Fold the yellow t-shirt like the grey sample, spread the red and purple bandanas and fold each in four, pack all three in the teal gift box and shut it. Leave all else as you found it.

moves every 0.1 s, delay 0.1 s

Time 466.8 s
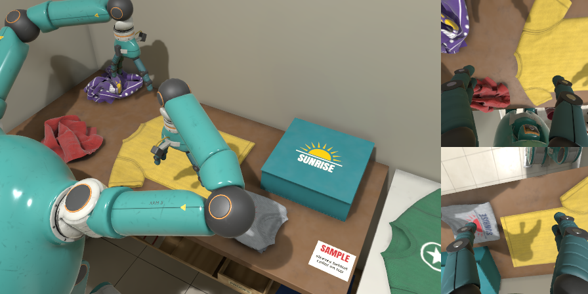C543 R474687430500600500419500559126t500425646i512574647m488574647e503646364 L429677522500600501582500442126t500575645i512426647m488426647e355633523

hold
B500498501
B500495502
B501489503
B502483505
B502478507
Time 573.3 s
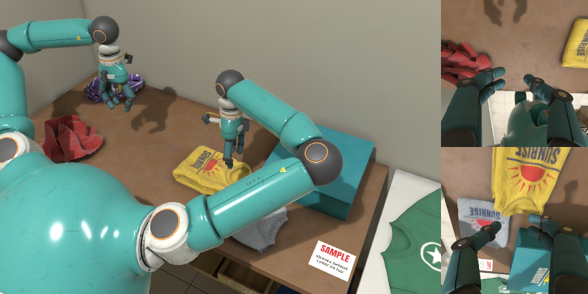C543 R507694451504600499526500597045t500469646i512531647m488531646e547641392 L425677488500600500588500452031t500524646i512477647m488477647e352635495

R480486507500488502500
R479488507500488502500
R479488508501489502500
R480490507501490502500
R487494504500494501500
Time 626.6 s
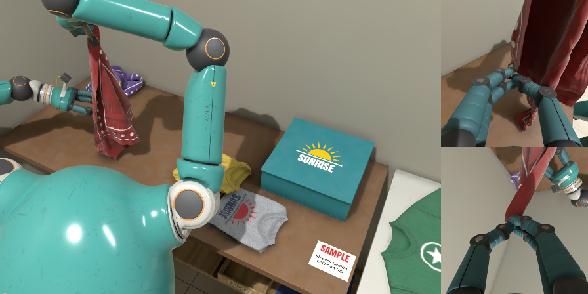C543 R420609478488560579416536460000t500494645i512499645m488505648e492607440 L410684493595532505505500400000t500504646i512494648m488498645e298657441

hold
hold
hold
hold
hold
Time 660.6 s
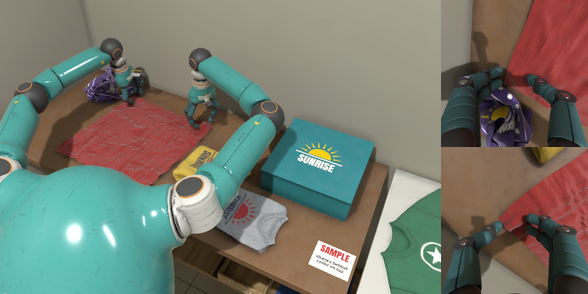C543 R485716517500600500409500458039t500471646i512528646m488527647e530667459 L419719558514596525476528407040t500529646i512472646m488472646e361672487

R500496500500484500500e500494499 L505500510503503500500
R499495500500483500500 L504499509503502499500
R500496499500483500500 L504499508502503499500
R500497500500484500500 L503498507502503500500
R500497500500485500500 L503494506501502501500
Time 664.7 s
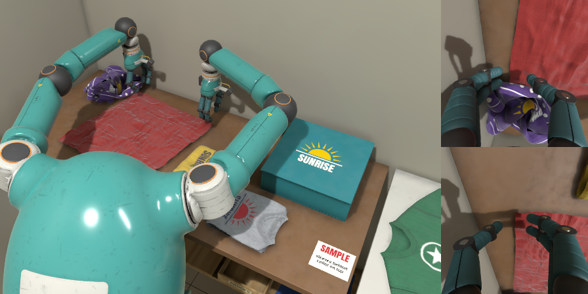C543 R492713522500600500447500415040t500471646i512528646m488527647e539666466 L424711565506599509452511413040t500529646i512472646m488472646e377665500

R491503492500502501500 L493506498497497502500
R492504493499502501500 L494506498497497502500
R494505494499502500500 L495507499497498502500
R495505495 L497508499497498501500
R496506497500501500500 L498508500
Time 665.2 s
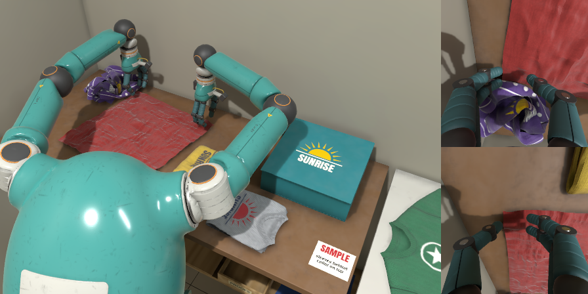C543 R488715518500600499444499417040t500471646i512528646m488527647e539667466 L420714564502600504455504411040t500529646i512472646m488472646e378666500

R497507498 L499508500
R498508498 L499508500
R499509499 L499508500
R499509499 L499507500
R499507499 L499505500
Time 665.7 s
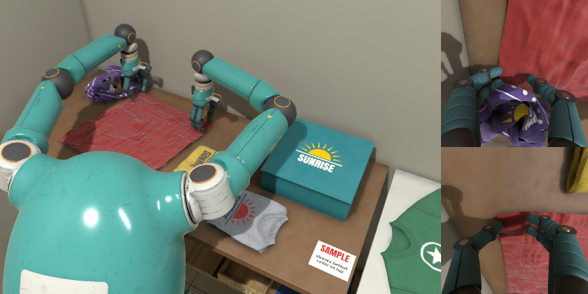C543 R486719517500600499444499417040t500471646i512528646m488527647e539669466 L419719563502600502457503410040t500529646i512472646m488472646e377669500

R500504500 L500503500
L500501500
hold
hold
L500501500
R500502500 L500502500
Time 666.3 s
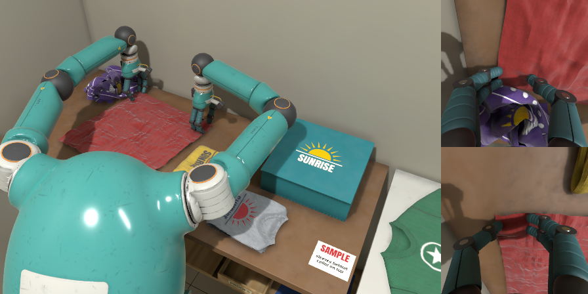C543 R486721517500600499444499417040t500471646i512528646m488527647e539670466 L419720563501600502457503410040t500529646i512472646m488472646e377670500

R500503500 L500503500
R500503500 L500503500
R500502500 L500502500
R500503500 L500503500
hold
R500503500t500499500
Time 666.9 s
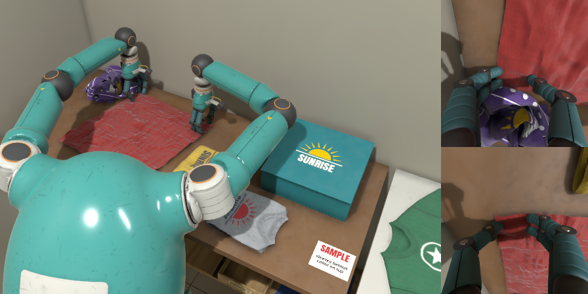C543 R486721517500600499444499417039t500471646i512528646m488527647e539671466 L419721563501600502457503410040t500529645i512472646m488472646e377670500

hold
R500503500 L500503501
hold
R500504500m500501500
L500503501500500500500
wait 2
Rt500503500i500496500m500496500 Lt500496500i500504500m500504500
R499504499499501501500t500504500m500495500 L500504500499500501500i500505500
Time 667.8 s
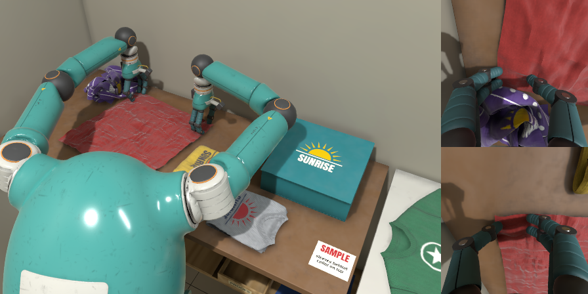C543 R486722517500600500444500417040t500471645i512528646m488528647e539671466 L419721563501600502457502410040t500529645i512472646m488472646e377670500

R499504498i500496500m500495500 L500505499m500504500
R499504498t500504500i500496500m500495500 L499504498499500501500t500495500i500505500m500504500
R498504497t500504500i500496500m500495500 L498504497t500496500m500504500
R498504497t500504500i500496500m500495500 L498505497t500496500i500504500m500504500
R498504497t500504500i500496500m500495500 L498505497t500496500i500504500m500504500
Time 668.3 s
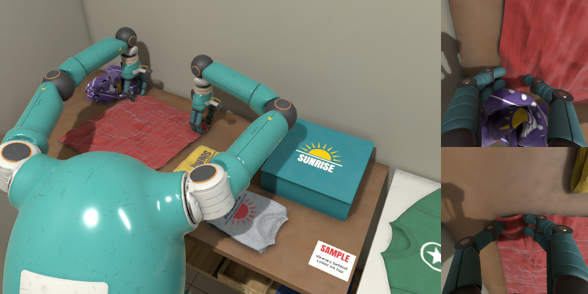C543 R485722516499600500443499418030t500475645i512522646m488521647e540671466 L419721563500600501457501410029t500524645i512478646m488477646e377670500

R498504497t500504500i500496500m500495500 L498505497t500496500i500504500
R498504497i500496500m500495500 L498505497t500496501i500504501m500504501
R498504498t500504501i500496501m500495500 L498504497t500496501i500504501
R498504498i500496501m500495500 L499505497t500496500i500504500m500504500
R498504497t500504500i500496500m500495500 L499505497t500495500i500505500m500505500
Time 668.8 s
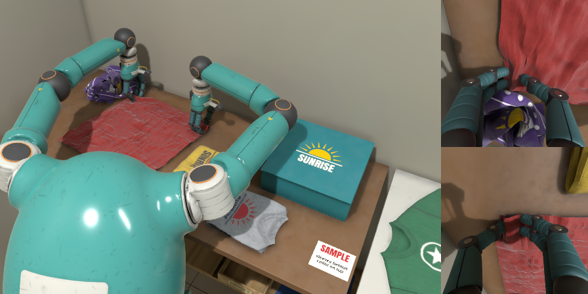C543 R484722515499600500443499418018t500480645i512516646m488514647e540671466 L418721561500600501457501410017t500517646i512484647m488482646e374670500

R498505497t500505500i500495500m500495500 L498505497t500495500i500505500
R498504497i500495500m500495500 Lt500496500i500504500m500504500
Rt500504500i500495500m500495500 L499505498t500495500i500504500m500504500
R499504499t500504500i500495500m500495500 L499504498t500495500i500504500m500504500
Rt500504500i500495500m500495500 Li500504500m500504500
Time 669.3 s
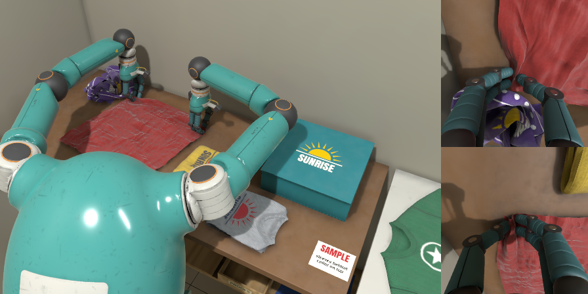C543 R483722513499600499443499418005t500486645i512509646m488507647e540671466 L417721560500600501457501410005t500511645i512490646m488488646e372670500

Rt500504500i500495500m500495500 L500505500t500495500i500505500m500504500
Rt500504500i500495500 Lt500495500i500505500m500504500
R500505500t500499500i500494500 L500505501t500494500i500505500m500504500
Rt500505498i500496498m500495498 L500505501t500499499i500501499m500505500
R501505501t500511496i500492496m500491496 Lm500506500
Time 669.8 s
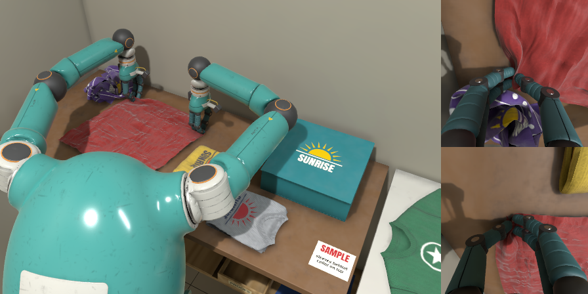C543 R483721513499600499443499418000t500487646i512504647m488503647e540671466 L417721559500600500457500410000t500508647i512492648m488491647e372670500

R501504501t500515494i500490495m500489495 L500505501m500507499
Rm500489495 Lt500494498i500504499m500503499
Lt500488496i500508497m500505497
Lt500484493i500512495m500509495
Lt500484492i500512495m500510495
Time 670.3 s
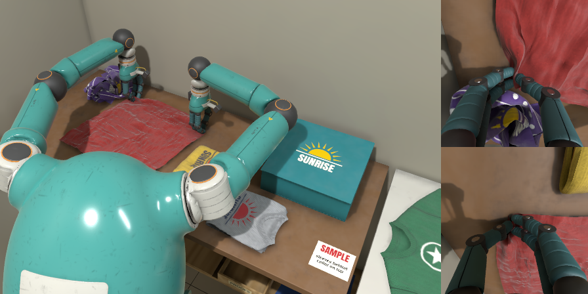C543 R483721513499600499443499418000t500489645i512503647m488501647e540671466 L417721559500600500457500410000t500509646i512492647m488494647e372670500

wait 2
R499500499 L499500500
R498496498 L498496498
R497492497 L497492497500501500500
R497489495500501500500 L497489496
R497488495 L497488495
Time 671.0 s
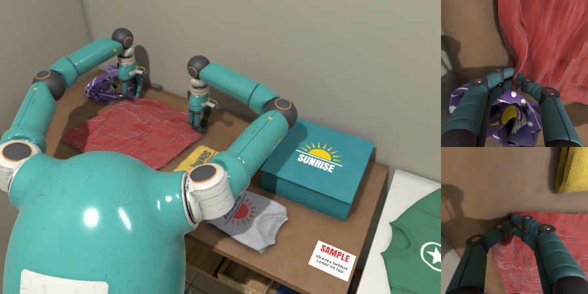C543 R482720512499600499443498418000t500490645i512502646m488501647e540670466 L416719558500600500456500410000t500508646i512493647m488493647e370670500

R496488495 L496488495500501500500
R495488495 L495488495
R494488493 L495488493500501500500
R493488492 L493488492
R492488491500500499500 L492488491500501500500
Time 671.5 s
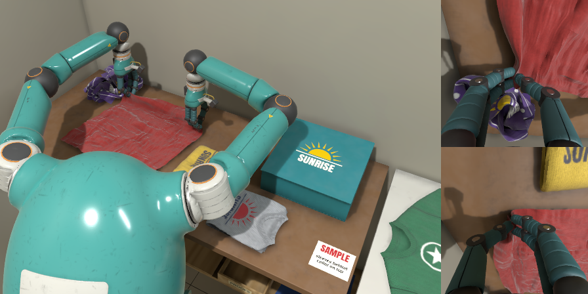C543 R480713509499600499442498419000t500490645i512502646m488501647e539667466 L414713555500600500455500411000t500508646i512493647m488493647e366667499

R491488490 L491488490
R490488488 L491488488499501500500
R490489487 L490489487499501500500
R489489487 L489490487500501500500
R488490486 L488491486500501500500
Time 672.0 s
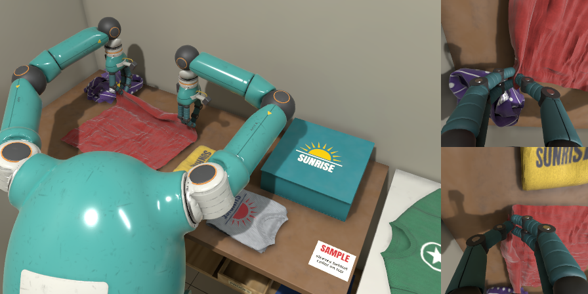C543 R475706503500600499442499419000t500490645i512502646m488501647e537664467 L409706549500600500453500412000t500508646i512493647m488493647e357664497

R488492485500501500500 L488491485
R487492484 L487492484499501500500
R486492483e494492503 L486493483
R485494483e492492503 L486494482500502500500
R485497482e493494503 L486496483
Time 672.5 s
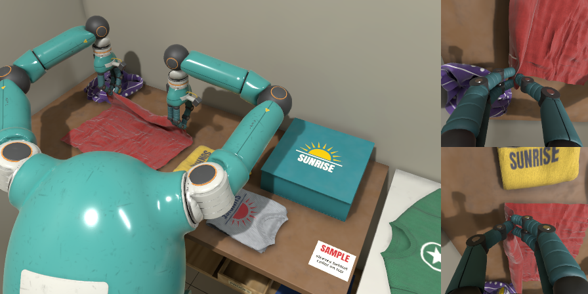C543 R468701495500600499441499419000t500490645i512502646m488501647e535661468 L402701541500600500452500412000t500508646i512493647m488493647e347662494

R485499482 L485499483
R486501483 L485500483499501501500
R486502483 L486501483
R486502483 L487502483499501500500
R486503483500501500500 L487503483
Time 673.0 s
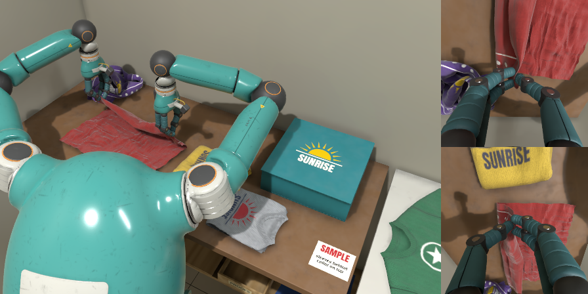C543 R460701485500600499441499419000t500490645i512502646m488501647e531659470 L394700531500600500450500414000t500508646i512493647m488493647e336662489

R486504484 L487504484500502500500
R488504486 L488505486
R489505487 L489506487
R490508487500500499500 L490507488499501500500
R490509488 L490509488
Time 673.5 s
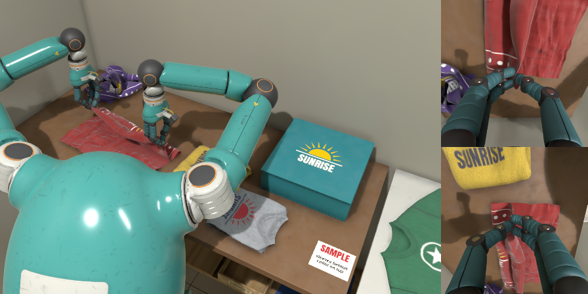C543 R453703477500600500441499420000t500490645i512502646m488501647e526659473 L388703523500600501448500415000t500508646i512493647m488493647e327662482

R491509489 L491510489500501500500
R492510490 L492510490
R493511492 L493510492500501500500
R494510493 L494510493
R495510494 L495510494
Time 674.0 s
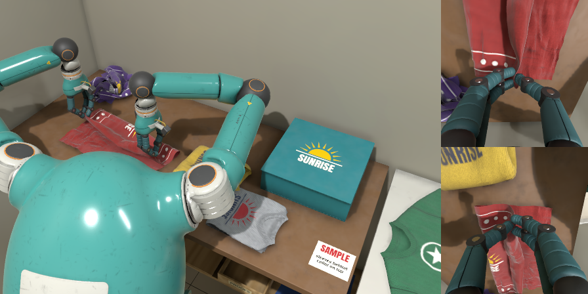C543 R448708471501600500441500420000t500490645i512502646m488501647e521661475 L383708517500600500446500416000t500508646i512493647m488493647e321663477

R496510495 L496510495499501500500
R496510495500501500500 L497510495
R497510496 L497509496
R497510497 L497509497
R498508497 L498508497500501500500
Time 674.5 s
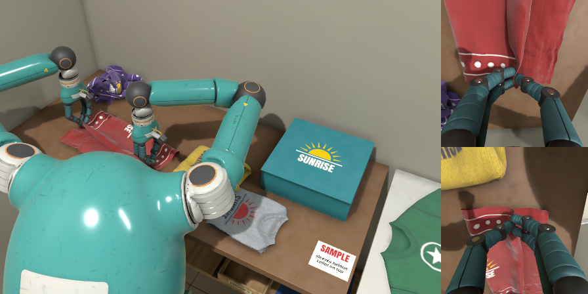C543 R446714468501600500440500420000t500490645i512502646m488501647e518664477 L381714514500600499445499416000t500508646i512493647m488493647e318664475

R499505498 L499505498
L499502500
hold
hold
hold
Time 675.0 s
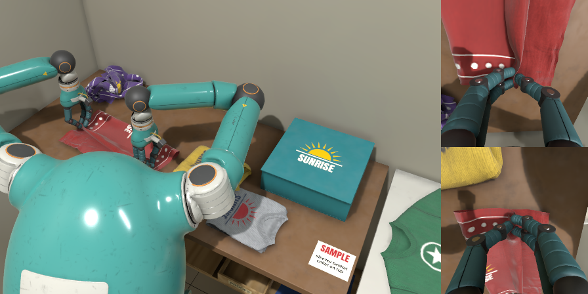C543 R445716467501600500440500420000t500490645i512502646m488501647e518665477 L380716514500600500444499417000t500508646i512493647m488493647e317665474

R499500500 L499501499e497497497
R498501500 L498502497e497495496
R497502499 L497502496501500500500
R497503498 L497502496
R497502498 L497502495500501499500
R497503499 L497503495
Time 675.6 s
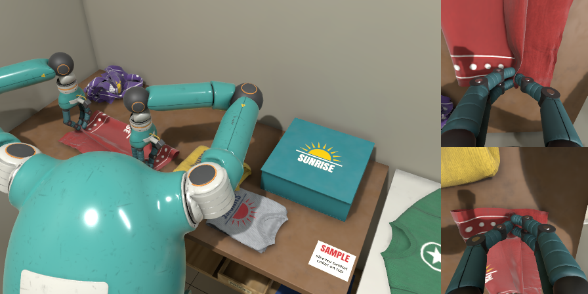C543 R444717467501600500440500420000t500490645i512502646m488501647e517665477 L379717512500600500444500417000t500508646i512493647m488493647e316663472

R497503499 L496503495
R497502499 L496502495
R498502499500500501500 L497502496
R498502499 L498502497500501500500
hold
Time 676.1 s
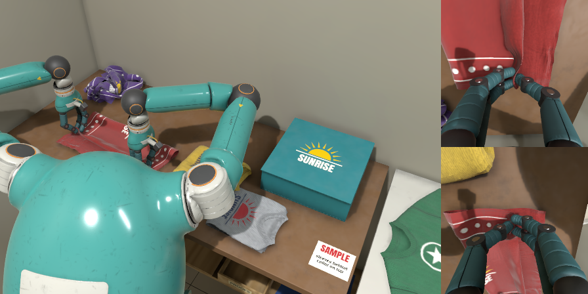C543 R442718466500600500440500420000t500490645i512502646m488501647e515666478 L377718510501600500444500417000t500508646i512493647m488493647e314663469

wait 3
Rt500511495i500494496m500492495 Lt500487494i500509496m500508496
Rt500502498i500504499m500503498 Lt500498497i500500498m500500498
Rt500492500i500514500m500515500 Lt500509499i500490500m500490500
Rt500488501i500517501m500518500 Lt500513500i500487500m500487500
Ri500515501m500516501 Lt500513501i500488501m500487501
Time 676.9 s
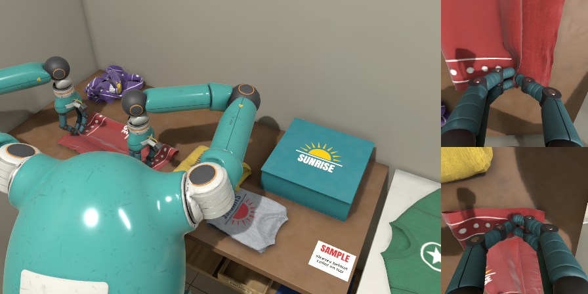C543 R442719466500600500440500420000t500489644i512506645m488505646e515667478 L377718509500600500443500418001t500510645i512491646m488491646e313663469

Ri500508500m500509500 Lt500507500m500493500
Ri500503500m500503500
Li500499500
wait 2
R499500499 L499500499
R498500497 L498500498499500501500
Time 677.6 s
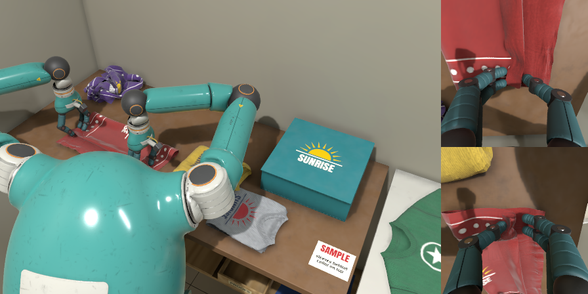C543 R442719466500600500440499420025t500478646i512520646m488520646e515667478 L377718509500600500443500418025t500522645i512479647m488479646e314663469

R498500496499500501500 L498500497
R498500496498499501500 L498500496499500501500
R497500496 L497500496498499501500
R496501495498500501500 L496500495498499501500
R496501495e498497500 L496500495498500501500
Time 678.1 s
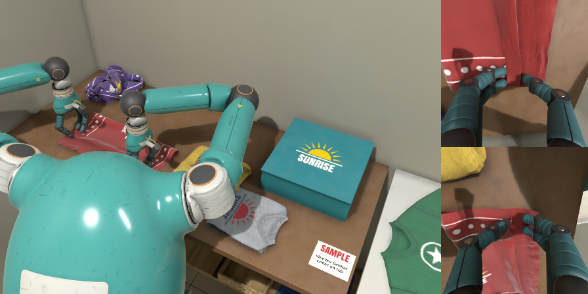C543 R440719464499600498441497420025t500478646i512520646m488520646e514667478 L376718507499600498444497417025t500522645i512479647m488479646e313662468

R496500495499500501500e497496500 L496500495
R496500494e495499501 L496500494499500501500
R495501493 L495501493
R494499493499500500500 L494500493
R494499492 L494500492
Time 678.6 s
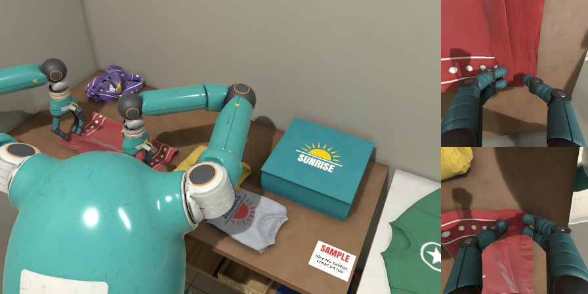C543 R438719460498600496441495420025t500478646i512520646m488520646e512667479 L373718504497600496443495418025t500522645i512479647m488479646e312661466

R494500492 L494500491499500500500
R493500491 L494500491
R493500491 L493500492
R493500491499500501500 L493500491
R493500492 L494500491
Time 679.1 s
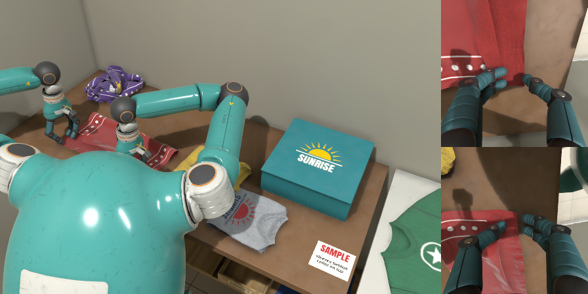C543 R434719456497600495441495420025t500478646i512520646m488520646e507666480 L370719499497600495443494418025t500522645i512479647m488479646e309659461

R494500492 L495500491499500501500
R494499492500499500500 L494498491499499501500
R495498492500497500500 L495497491500497500500
R496495493500496500500 L496495492500496500500
R496491494500495500500 L496492494500495501500
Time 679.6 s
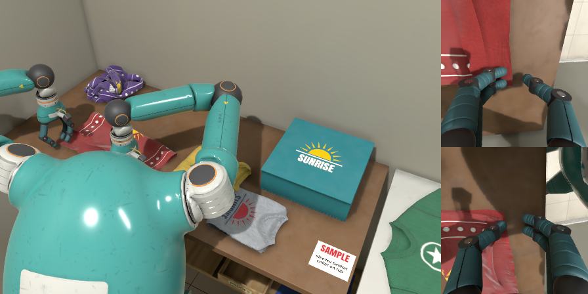C543 R431718451497600494443494418025t500478646i512520646m488520646e503666480 L367718494497600495446494416025t500522645i512479647m488479646e306657456

R498489497500493500500 L498489496501492500500
R501489501501490500500 L502489497501489499500
R504488505501488501500 L507489498501488500500
R506487509501487500500 L511488499502487500500
R509487513501487500500 L514487499502487500500
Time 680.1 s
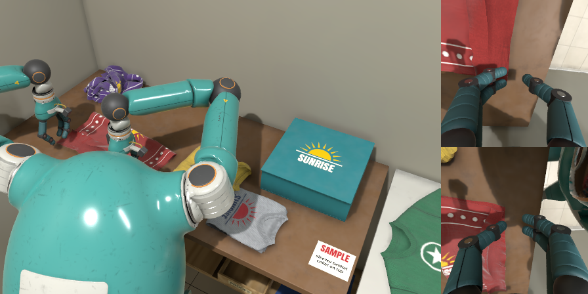C543 R431712452497600495458494409025t500478646i512520646m488520646e501663480 L368712492498600496462495408025t500522645i512479647m488479646e306655454

R510486515501488500500 L516486499502488499500
R512486517501489500500 L520486500502488499500
R514485519501489500500 L522485500501488500500
R515485522501489500500e519493495 L524485501501489500500
R516484524501490500500 L525485503501489499500
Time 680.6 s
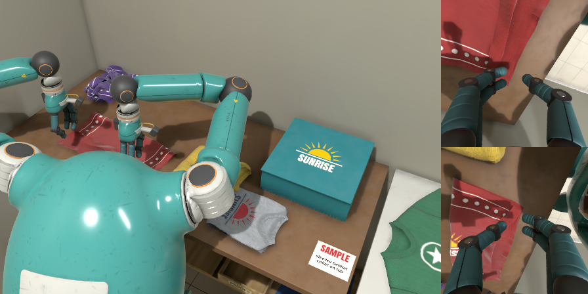C543 R438704461498600496479496402025t500478646i512520646m488520646e509661479 L378704492499600499484499401025t500522645i512479647m488479646e310656462

R513487518501492500500e516484492 L520488502501492499500
R506494508e509485494 Le507496507
R501499502 L502499500
hold
L500501500500500500500
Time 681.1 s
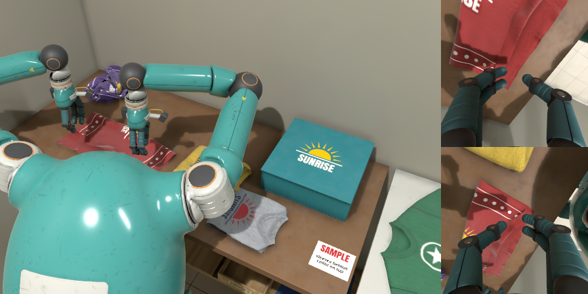C543 R442700467498600497489497401025t500478646i512520646m488520646e516656476 L385700493500600500494500400025t500522645i512479647m488479646e315656469

hold
L499500500
R497500503 L499501503500501500500
R492502508500502500500 L499502508500503500500
R488504513500503500500 L498504511500505500500
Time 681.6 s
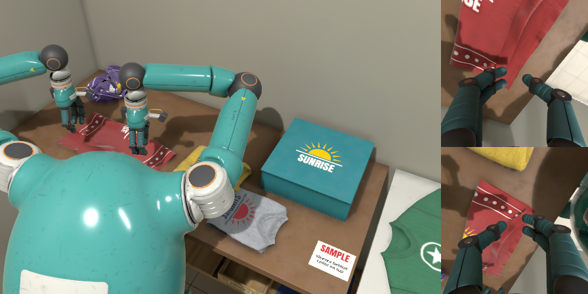C543 R441700468498600497488497401025t500478646i512520646m488520646e515656476 L385700494500600500492500400026t500522645i512479647m488479646e315656469

R486505516501504500500 L498505513500506500500
R485506517501505499500 L498506515500507500500
R484507519501505499500 L497507516500508500500
R484508519500505500500 L497508516500509500500
R484509518501505500500 L498509516500510500500
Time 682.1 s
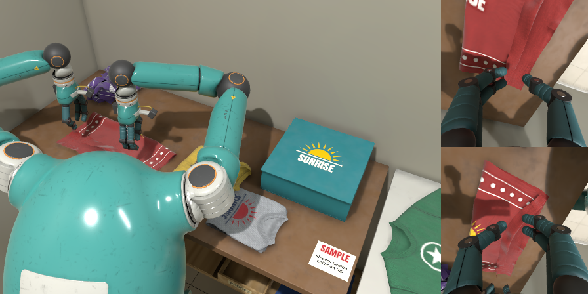C543 R433703477499600498480498402025t500478646i512520646m488520646e507657479 L383703502500600500480500402026t500522645i512479647m488479646e316658471

R485510517501506500500 L498510515501510500500
R486510516501507500500 L498510514501510500500
R487511514501506500500 L499511512500510500500
R489512512501506500500 L499511509500510500500
R492512509501506500500 L499511508501509500500
